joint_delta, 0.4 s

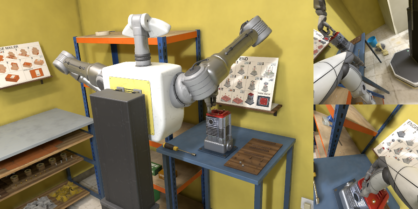R joints 111 39 -115 110 -124 37 -93, 555 -8 240, 0 -1 -100, 86 51 0, 0, tips 18 40 123, 19 64 124, 7 47 80, -11 43 71. L joints 17 102 -67 141 81 -16 -36, 311 359 117, 0 0 -100, -30 95 0, 74, tips 9 10 133, 16 -112 134, 6 -47 81, -11 -43 72. Torso joints 873. Base. Camera -827 -788 817, 73 61 -31, 62 -78 -8

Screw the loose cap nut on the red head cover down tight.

R484479538505506629631500t501506498i501494498m500500499r500500499 L501499500499504499497501t500500500i500500500m500500500r500500500
